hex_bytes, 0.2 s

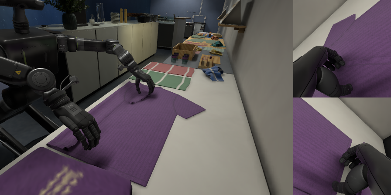R -178 386 415, 7 100 -3, 93 -7 -35, 47, tips 15 16 124, 21 78 125, 4 78 125, -13 78 122, -27 80 109. L 10 422 867, 13 99 -5, -93 14 35, 48, tips 15 -15 124, 21 -78 126, 4 -78 125, -12 -78 122, -27 -80 109. Base. Camera 1249, 3 47 88, 100 -5 0

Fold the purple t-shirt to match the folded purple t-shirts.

80080080080080080082E8008008008008008008008008008008008008008008007FE76281780080080080C800800800800800800800800800800800800800800800800800800
